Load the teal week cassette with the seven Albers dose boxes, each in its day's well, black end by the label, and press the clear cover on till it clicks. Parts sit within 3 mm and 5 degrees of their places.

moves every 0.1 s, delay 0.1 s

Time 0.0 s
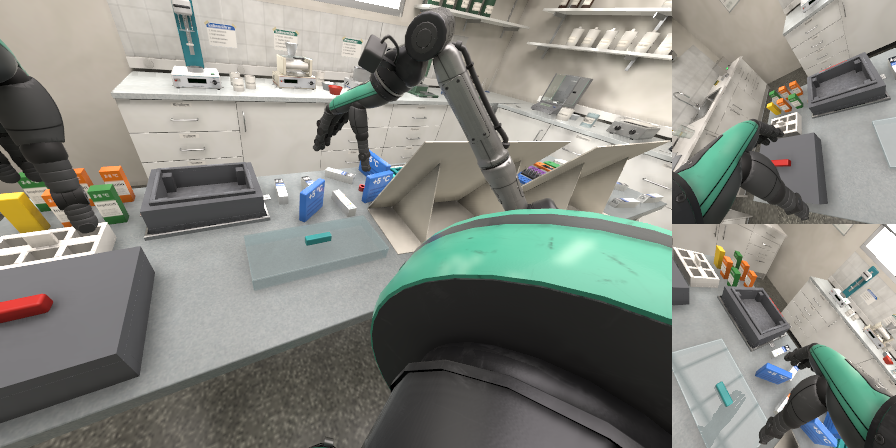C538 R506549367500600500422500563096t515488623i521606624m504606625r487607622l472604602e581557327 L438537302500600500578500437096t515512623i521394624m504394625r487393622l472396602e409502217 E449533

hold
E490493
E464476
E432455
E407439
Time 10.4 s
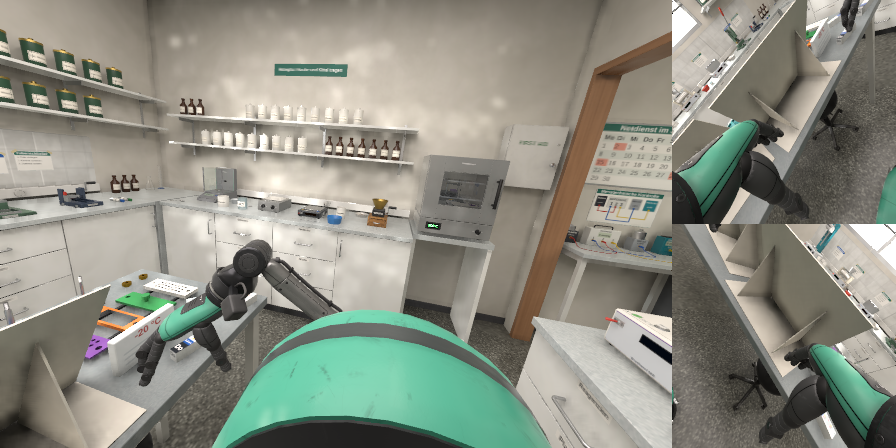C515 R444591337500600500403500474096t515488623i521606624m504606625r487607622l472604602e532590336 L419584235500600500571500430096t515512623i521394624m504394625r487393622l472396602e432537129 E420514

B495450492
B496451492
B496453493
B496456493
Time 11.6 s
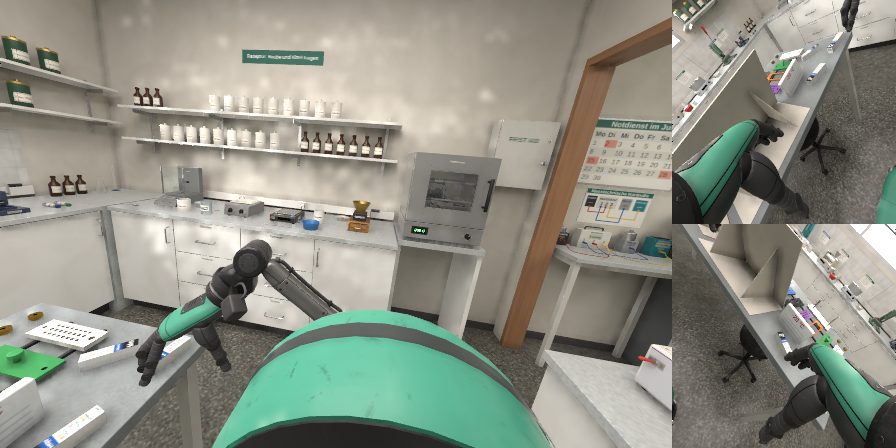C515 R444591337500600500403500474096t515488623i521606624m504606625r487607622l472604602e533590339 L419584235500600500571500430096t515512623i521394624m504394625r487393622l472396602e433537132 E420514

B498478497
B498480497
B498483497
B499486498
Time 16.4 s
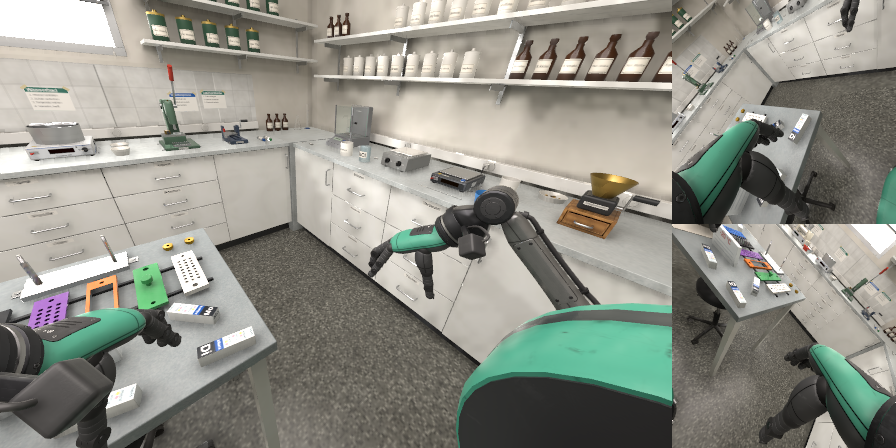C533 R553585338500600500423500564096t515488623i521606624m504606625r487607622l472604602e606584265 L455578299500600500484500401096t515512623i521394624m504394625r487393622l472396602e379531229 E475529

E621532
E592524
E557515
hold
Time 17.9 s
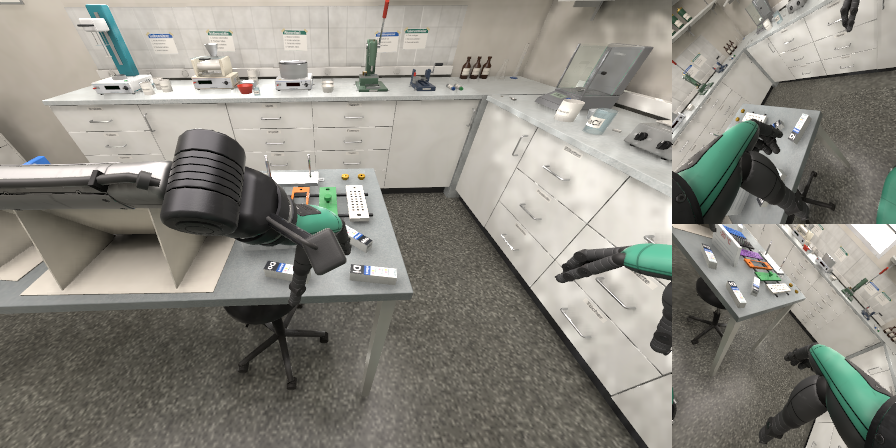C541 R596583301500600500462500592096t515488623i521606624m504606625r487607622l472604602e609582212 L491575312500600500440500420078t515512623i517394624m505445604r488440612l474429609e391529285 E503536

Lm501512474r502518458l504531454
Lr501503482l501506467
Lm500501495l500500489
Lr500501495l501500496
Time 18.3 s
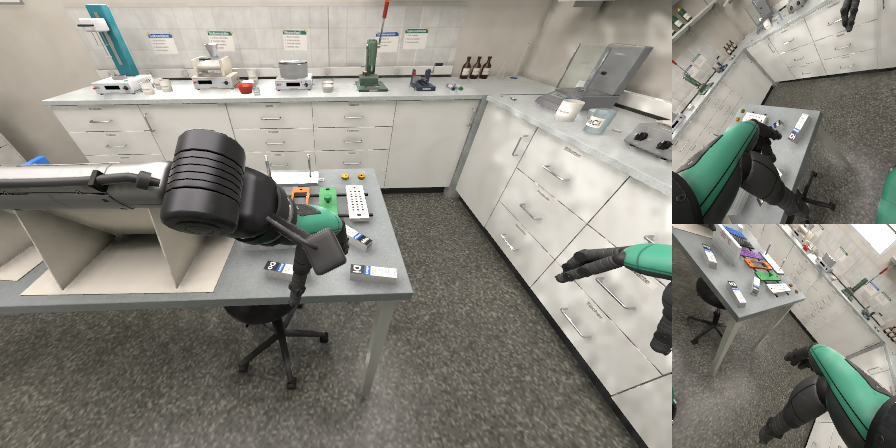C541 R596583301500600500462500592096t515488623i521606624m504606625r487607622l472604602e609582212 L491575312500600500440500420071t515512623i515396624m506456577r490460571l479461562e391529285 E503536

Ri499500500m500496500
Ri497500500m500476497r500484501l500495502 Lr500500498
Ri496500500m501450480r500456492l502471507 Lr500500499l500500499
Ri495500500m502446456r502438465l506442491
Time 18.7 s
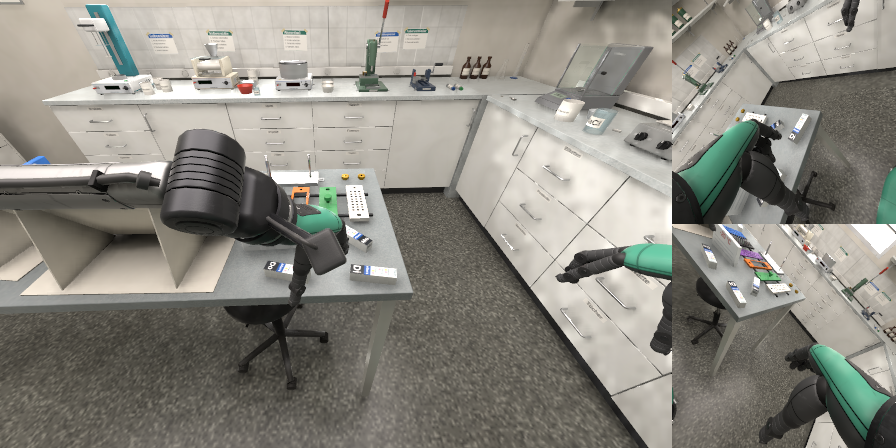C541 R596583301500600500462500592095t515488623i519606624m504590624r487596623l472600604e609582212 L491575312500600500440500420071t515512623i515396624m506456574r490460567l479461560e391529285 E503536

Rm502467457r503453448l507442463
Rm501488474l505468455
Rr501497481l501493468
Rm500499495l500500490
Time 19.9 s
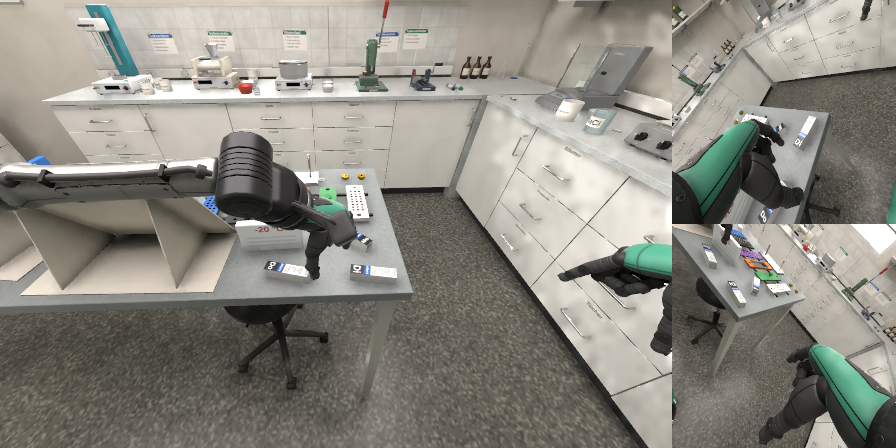C541 R596583301500600500462500592072t515488623i515605624m506544574r490540567l479539560e609582212 L496581327500600499438499421041t515491624i515416625m506456574r490460566l479461560e397532291 E503536

L510515535501501500500m500500499l500500499e516503512
L511514535501501499500t500501500i500501500m500501500l501500500
L511514534501501499500t500499500i500502500l500500501
L510515535t501491499i501511499m500500499r500499499l500500499
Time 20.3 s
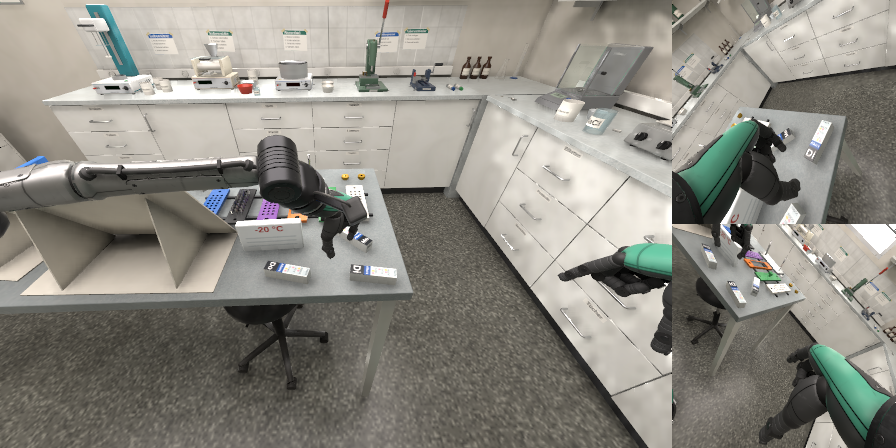C541 R596583301500600500462500592072t515488623i515605624m506544574r490540567l479539560e609582212 L500588342500600500437500422031t515485624i515423625m506457574r490460566l479461560e404535296 E503536

L510515535501501500500t502474495i503526494m500500497r500500497l500500498
L510514535t499499500i499498500m500500501r500500501l501500500
L511514535501501499500t499508501m500500502r500500501l500500501
L510514534501501499500e522507510
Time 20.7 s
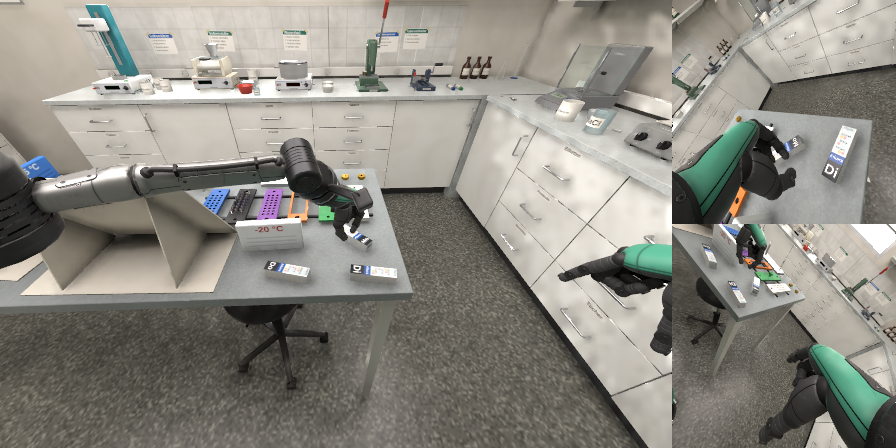C541 R596583301500600500462500592072t515488623i515605624m506544574r490540567l479539560e609582212 L503593354499600500436499423012t516473623i516434624m506457573r490460565l479461559e410537300 E503536

L510514533501501499500e523506509
L509512530501501500500
L507509523
L504506515
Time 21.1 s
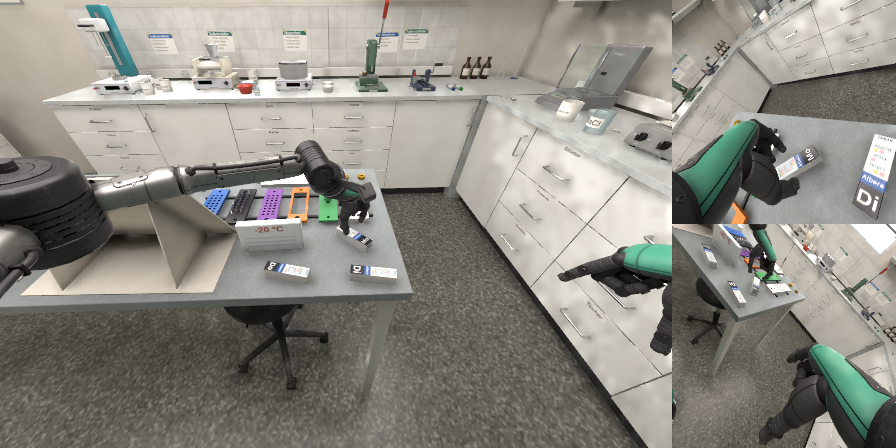C541 R596583301500600500462500592072t515488623i515605624m506544574r490540567l479539560e609582212 L507599368500600500435499424027t515482624i515424625m506457575r490460566l478461559e420541304 E503536

L502502507
hold
hold
hold
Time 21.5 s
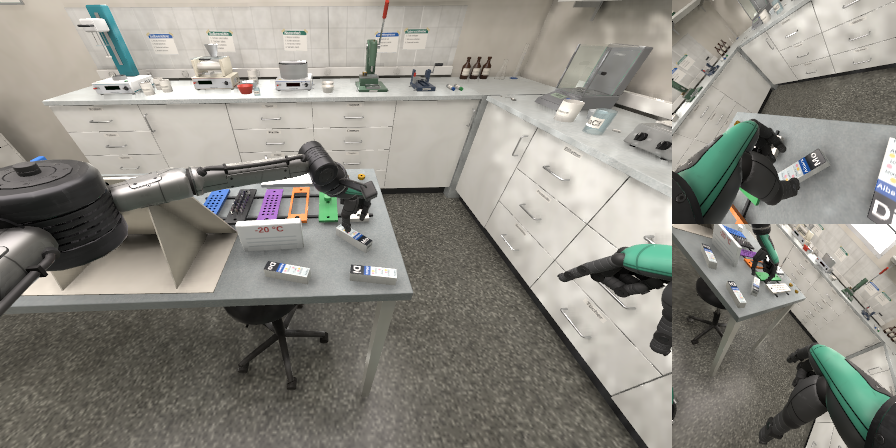C541 R596583301500600500462500592072t515488623i515605624m506544574r490540567l479539560e609582212 L508600370500600500435500424027t515482624i515424625m506457575r490460566l478461559e423542305 E503536

hold
L499504500500501500500
L499509500
L499512500500501499500
L499511500500501499500
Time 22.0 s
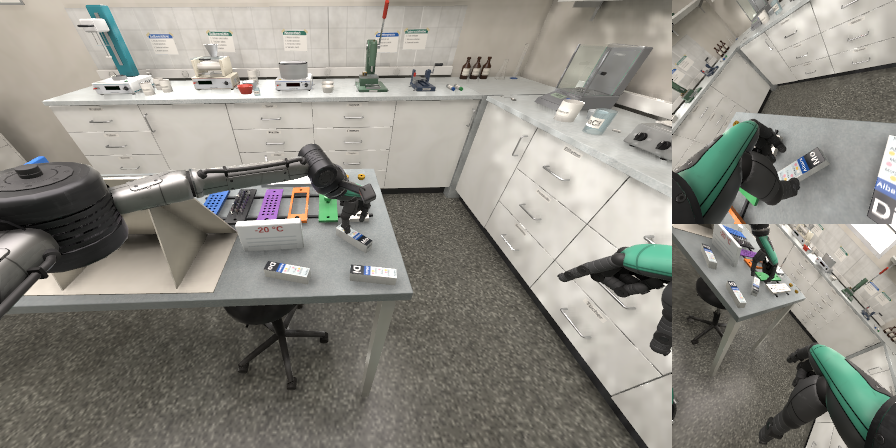C541 R596583301500600500462500592072t515488623i515605624m506544574r490540567l479539560e609582212 L508603370500600500434500425027t515482624i515424625m506457575r490460566l478461559e423544304 E503536

L499511500
L499510500
L500510500
L500509500
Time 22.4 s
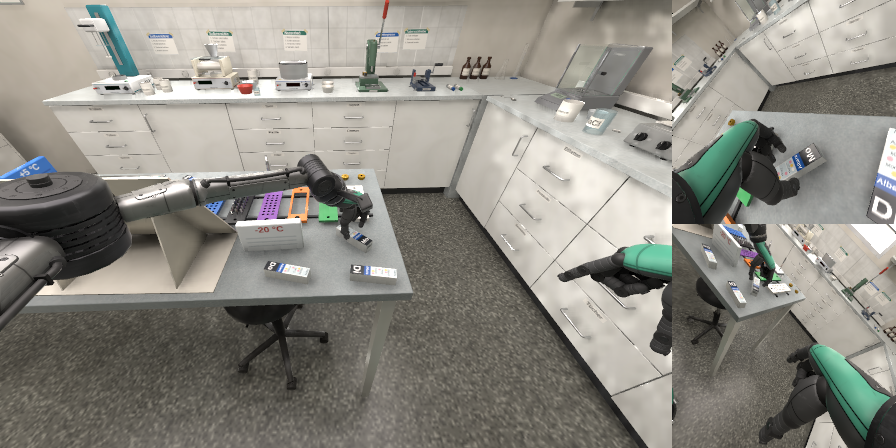C541 R596583301500600500462500592072t515488623i515605624m506544574r490540567l479539560e609582212 L508607370501600500433500425027t515482624i515424625m506457575r490460566l478461559e423546304 E503536

L500506499
hold
L500500500
hold
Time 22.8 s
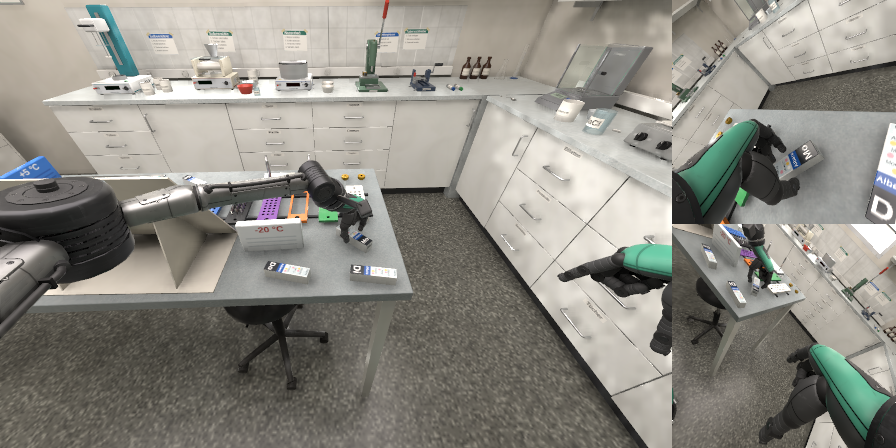C541 R596583301500600500462500592072t515488623i515605624m506544574r490540567l479539560e609582212 L508610370501600500433501425027t515482624i515424625m506457575r490460566l478461559e423547304 E503536

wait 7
Rt500504501i500491502 Lt500496500i500503500
Rt500509502i500485502 Lt500490500i500509500
Rt500511501i500484501 Lt500488500i500511500
Rt500513500i500489500 Lt500496500i500506500
Rt500510500i500489500 Lt500496499i501504499m500500499
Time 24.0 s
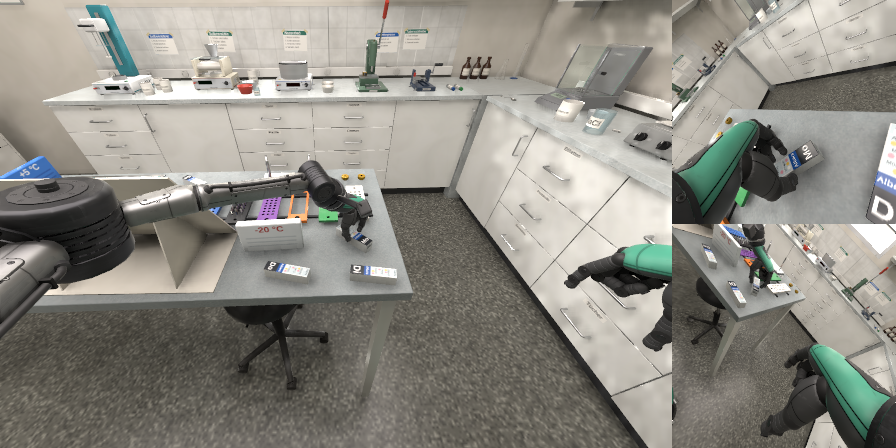C541 R596583301500600500462500592054t515498625i515589626m506544574r490540567l479539560e609582212 L508610370501600500433501425013t515473624i515433625m506457574r490460566l478461559e423547304 E503536

Rt500511500i500488500 Lt501491498i502509498m500500497r500500497l501500498
Rt500512500 Lt501486496i502513496
Rt500510500 Lt501488497m500500497r500500497l501499497
Rt500499500i500498500 Lt501487497i501512497m500500497r500500497
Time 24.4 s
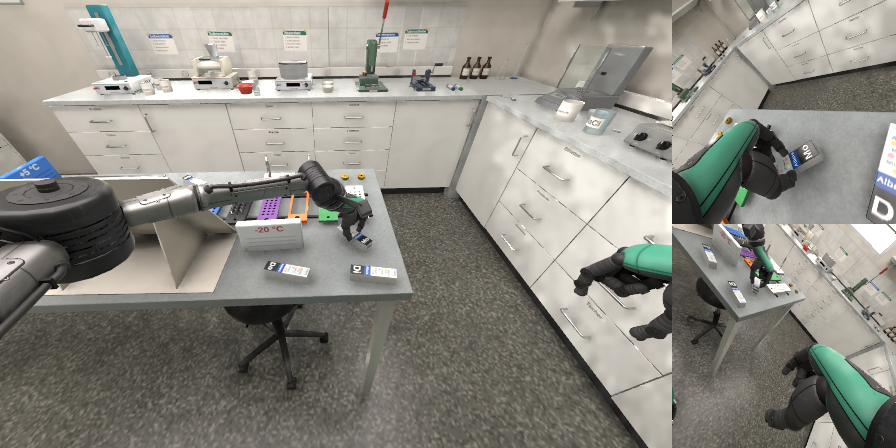C541 R596583301500600500462500592033t515512625i515577625m506544574r490540567l479539560e609582212 L508610370501600500433500425010t515471624i516435625m506457572r490460563l479461558e423547304 E503536

Rt500502500i500493499m500500499r500500498l500501499 Lm500500497r500500497l501500498
Rt500501500i500499500m500499500r500500499l500501500 Lm500500497r500500497l500500498
Rt500505500 Li502513496m500500497r500500497l500500498
Rt500502499i500501500m500500501
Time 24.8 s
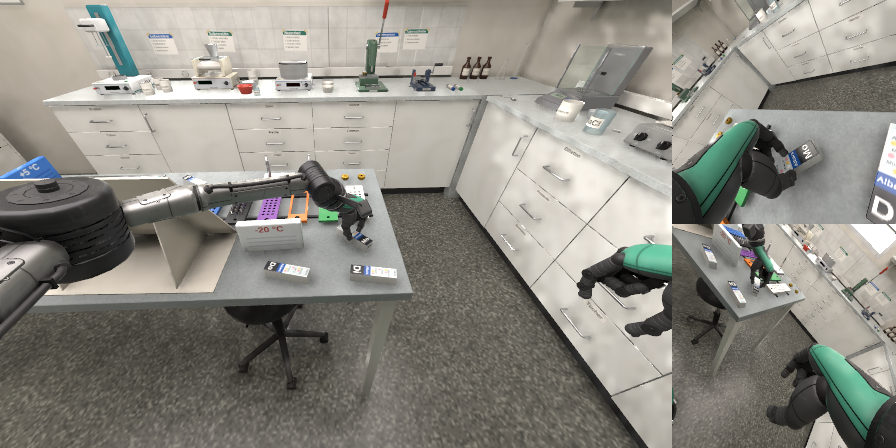C541 R596583301500600500462500592029t515514625i515573625m506544574r490540565l478539559e609582212 L508610370501600500433501425010t515471624i515435625m506456568r490460560l479460555e423547304 E503536

Rt500503500i500501500r500500501l501499500 Lm500500497r500499498l500499498
R498500501 L500497500
R491502504500502500500 L500490500
R482504508500503500500 L498482500500501500500m500499498r499499498l500499498e497489501
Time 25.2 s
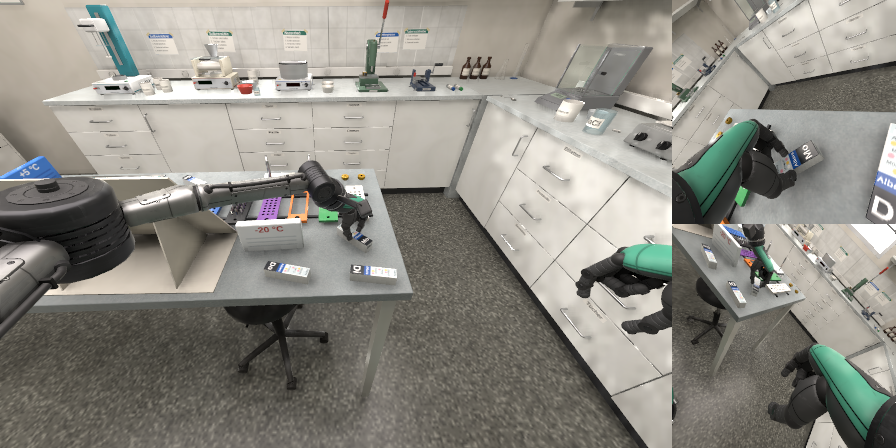C541 R595583301500600500462500592027t515518625i515575625m506543575r490540566l479539559e609582213 L508609370501600500433500425010t515471624i516435625m506456565r490459558l479459553e423546304 E503536

R474506512500505500500 L494474500
R469507515500506500500 L488468500499502500500
R467507516500506500500 L480463501499505500500m500499499r500498499
R466508517500506500500 L472462502500507501500
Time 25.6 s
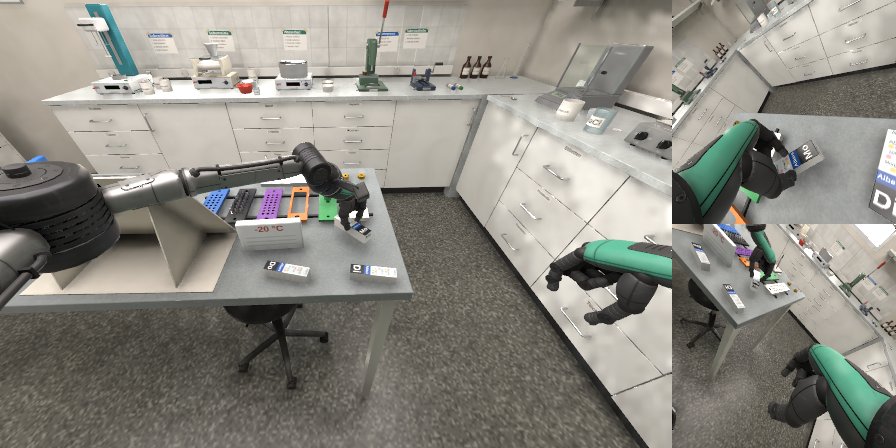C541 R586585306500600500468500595026t515518625i515575625m506543575r490540566l479539559e611580215 L505599370501600500432500426011t515471624i516435625m506455563r490459556l478458551e420542304 E503536

R466507517500507500500 L467463502500507501500
R466507517501507500500 L466466502500507500500
R467508517501507500500 L468471502499507500500e482490491
R467508517500507500500e513477532 L473476502499506500500
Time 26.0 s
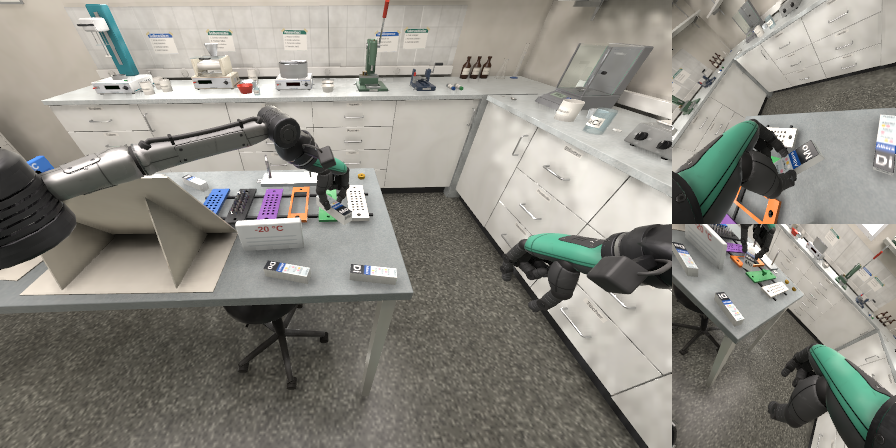C541 R570588314500600500477500597026t515518625i515575625m506543575r490540566l479539559e619570227 L491583371500600500425500434011t515471624i516435625m506455562r490457556l478458551e409536299 E503536

R469508517500507500500e505487537 L479483501500505500500
R469509517501507500500 L486489500500504500500
R467508518501507500500 L493494501
R466508518501507500500 L498498501
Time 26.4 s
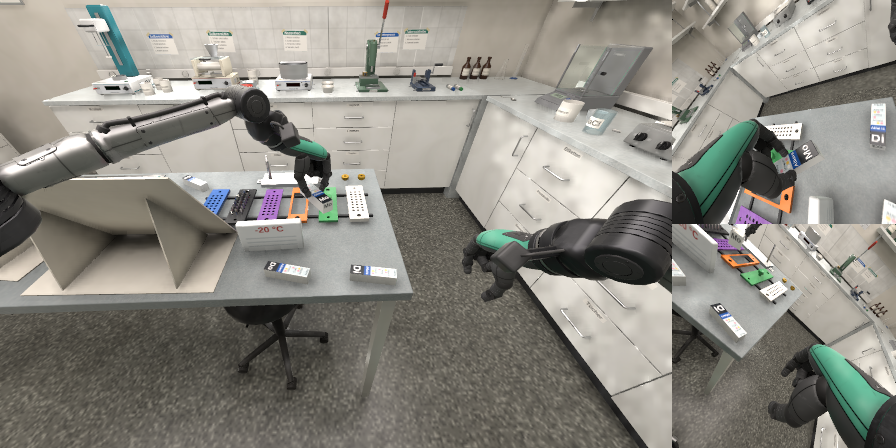C541 R558592320500600500486501599026t515518625i515575625m506543575r490540566l479539559e619569239 L483577371500600500421500439011t515471624i516435625m506455562r490457556l478458551e406535297 E503536

R466507518500506500500 L500500500
R466507517500506500500
R466507517501506500500
R466508517501506500500
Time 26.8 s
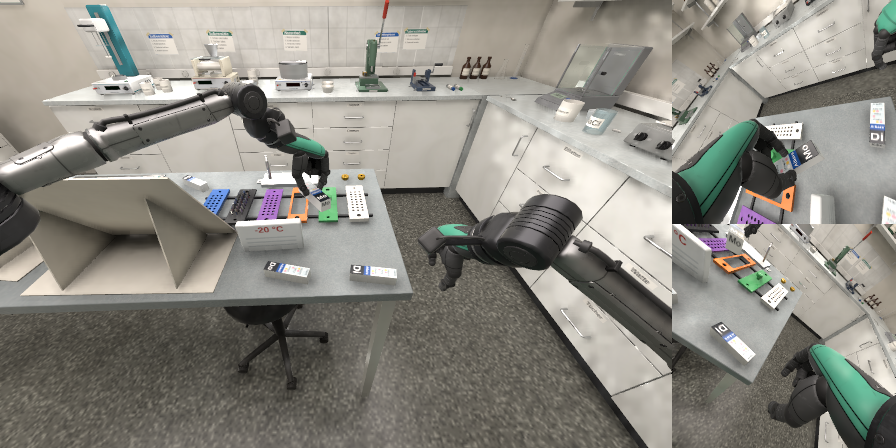C541 R541595328500600499496501600026t515518625i515575625m506543575r490540566l479539559e603582259 L483576372500600500420500440011t515471624i516435625m506455562r490457556l478458551e406535297 E503536

R466508517501506500500
R466507517501506500500
R467507517500506500500 Lt502487496
R470506516500506500500e472503523
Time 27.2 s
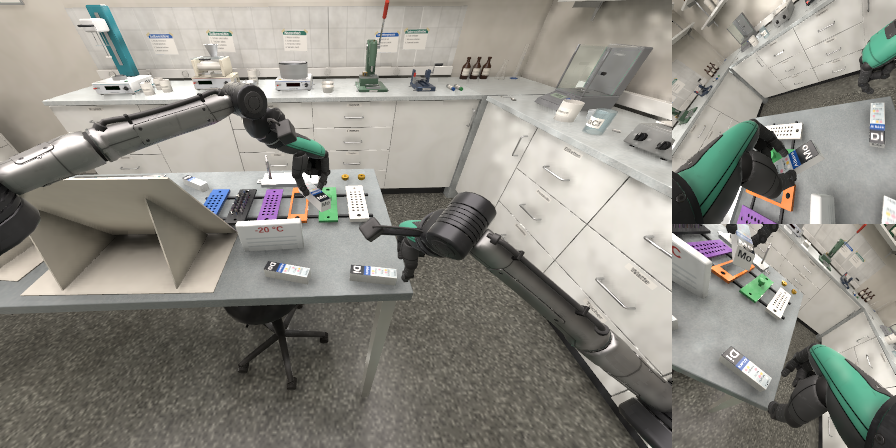C541 R527598336500600500505500600026t515518625i515575625m506543575r490540566l479539559e589587270 L483576372500600500420500440011t515471624i516435625m506455562r490457556l478458551e406535297 E503536

R476505512501505500500
R484503508501503500500
R492502504
L500499499
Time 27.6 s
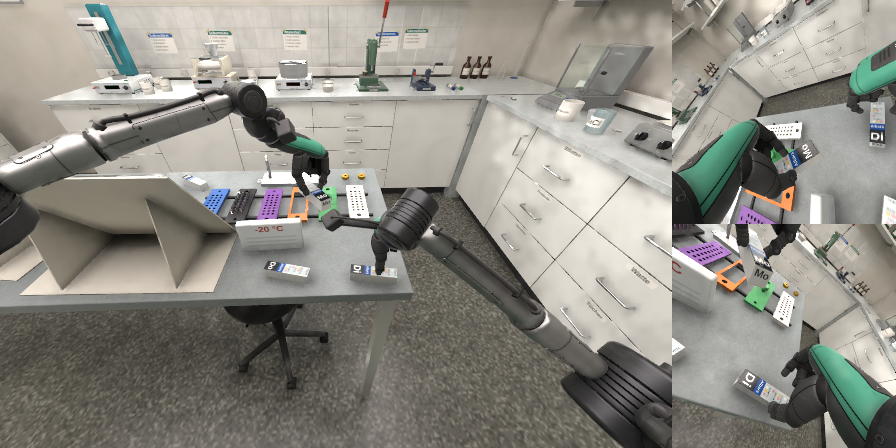C541 R518600340500600500511500599026t515518625i515575625m506543575r490540566l479539559e583587275 L483576371500600500420500440011t516471624i516435625m506455562r490457556l478458551e406535297 E503536

hold
hold
hold
R499504498500501500500
R498508497
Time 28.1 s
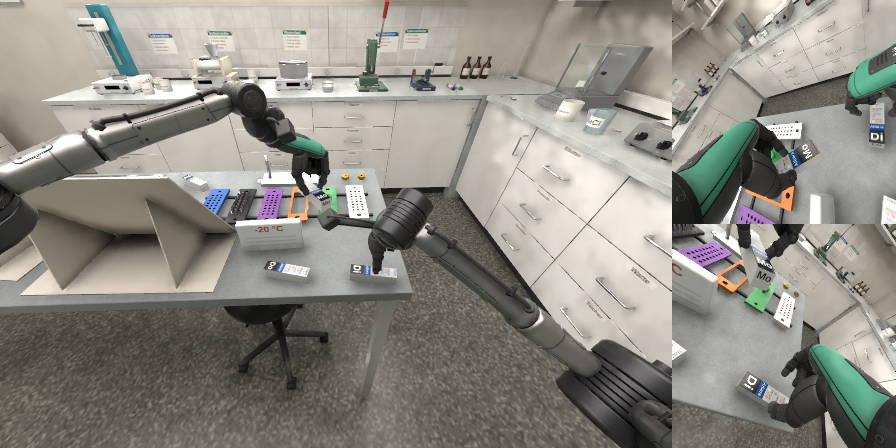C541 R517600340500600500511500599026t515518625i515575625m506543575r490540566l479539559e582587275 L483576371500600500420500440011t516471624i516435625m506455562r490457556l478458551e406535297 E503536

R497510497
R498511497
R499511498500501500500
R500511499
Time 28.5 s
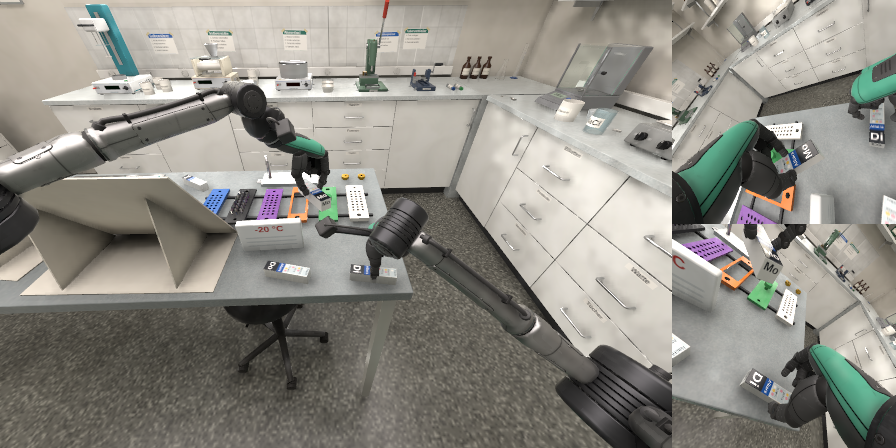C541 R516604339500600500512500599026t515518625i515575625m506543575r490540566l479539559e582589274 L483576371500600500420500440011t516471624i516435625m506455562r490457556l478458551e406535297 E503536

R500510500
R500509500
R500506499
hold
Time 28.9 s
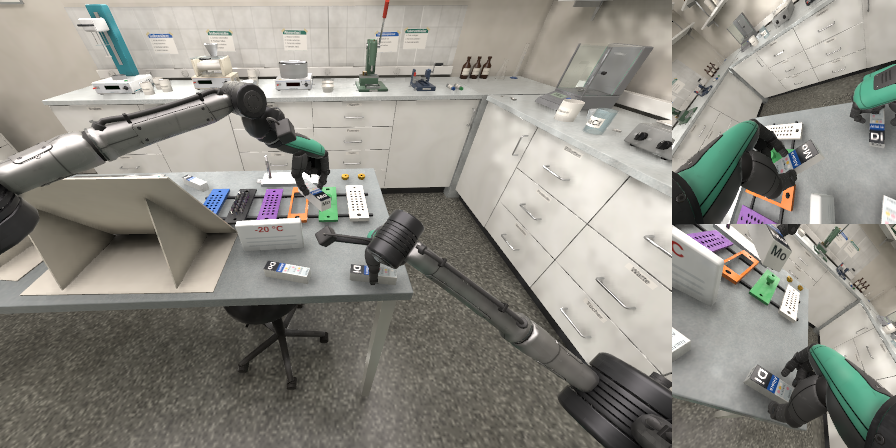C541 R516609339500600500513500599026t515518625i515575625m506543575r490540566l479539559e582590272 L483576371500600500420500440011t516471624i516435625m506455562r490457556l478458551e406535297 E503536

hold
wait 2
Rt500506500i500495500
Rt500511500i500489500
Rt500512500i500488500
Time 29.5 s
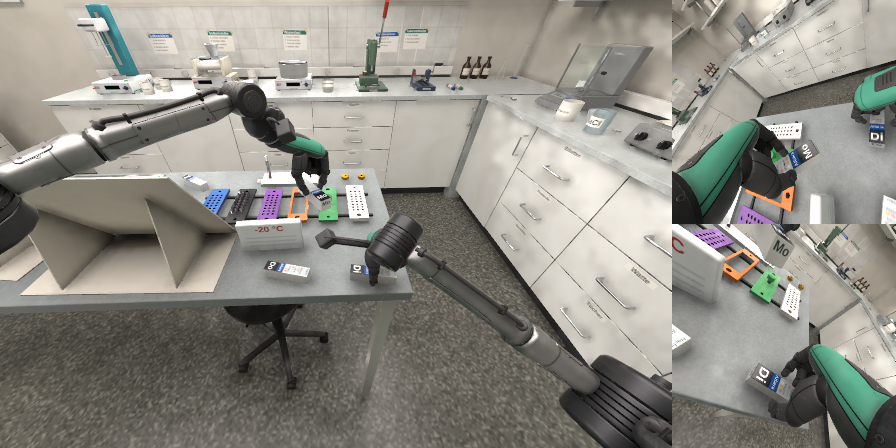C541 R516609339500600500513500599019t515523625i515570626m506543575r490540566l479539559e582590271 L483576371500600500420500440011t516471624i516435625m506455562r490457556l478458551e406535297 E503536

Rt500504499i500496499m500500499r500500499
Ri500499500
Rt500506498i501494498
Rt500512497i501488497m500500497r500500497l500500498
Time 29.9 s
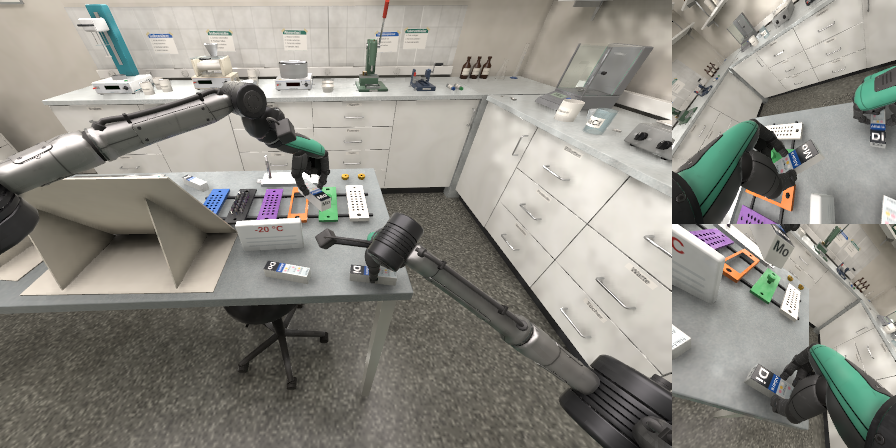C541 R516609339500600500513500599012t515527624i516566625m506544574r490540566l479539559e582590271 L483576371500600500420500440011t516471624i516435625m506455562r490457556l478458551e406535297 E503536

Rt501515497i502485496
R500495500501497500500m500500497r500500497l501500497
R500487500501493500500m500500497r500500497
R500478500500489500500m500500497l501501497
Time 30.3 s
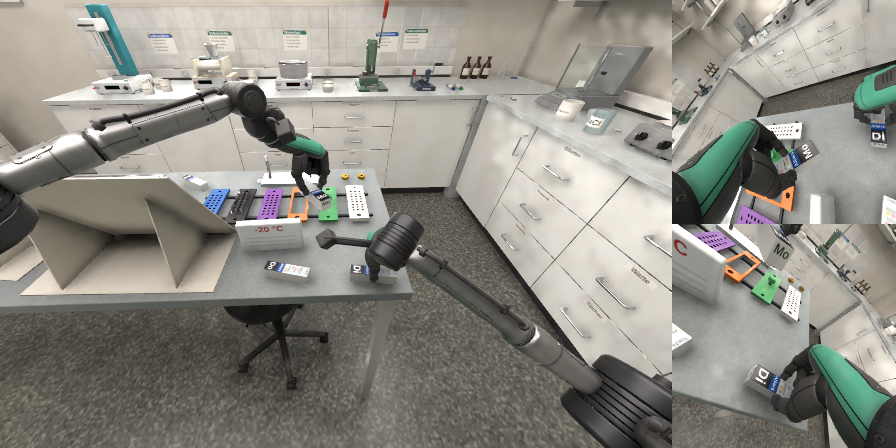C541 R516607339500600501508499600011t515529624i516564625m506544570r491540562l480539556e583589272 L483576371500600500420500440011t516471624i516435625m506455562r490457556l478458551e406535297 E503536

R500471500499486500500m500500497r500500497
R500467500500484500500
R500466500500483500500m500500497r499500497l500500498
R500465500500482501500e508484510
